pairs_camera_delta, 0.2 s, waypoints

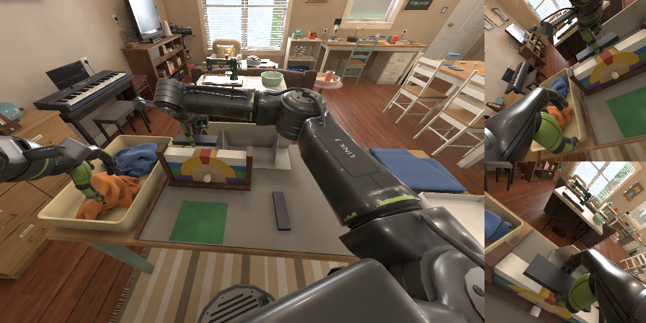R -171 -84 589, 1 71 70, 7 -70 71, 40, tips 15 18 124, 24 73 125, 7 73 125, -10 42 56, -22 41 51. L -327 51 388, -1 70 71, 16 70 -69, 62, tips 14 -8 124, 24 -85 125, 6 -85 125, -10 -40 66, -21 -39 60. Base. Head -20 45. Camera 1387, 0 -71 -71

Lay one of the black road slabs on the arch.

R: position x=-31 y=+15 z=+16 rotation rx=+0.0 ry=-0.6 rz=+0.1 grip=-15 thumb thumb_x=+1 thumb_y=+18 thumb_z=-4 index index_x=-1 index_y=-10 index_z=-2 middle middle_x=+0 middle_y=-10 middle_z=-3 ring ring_x=+0 ring_y=+0 ring_z=+0 little little_x=+0 little_y=+0 little_z=+0 | L: position x=+0 y=+0 z=+0 grip=+1 thumb thumb_x=+0 thumb_y=+0 thumb_z=+0 middle middle_x=+0 middle_y=+0 middle_z=+0 ring ring_x=+0 ring_y=+0 ring_z=+0 little little_x=+0 little_y=+0 little_z=-1 | base forward=+0 left=+0 turn_left=+0.0
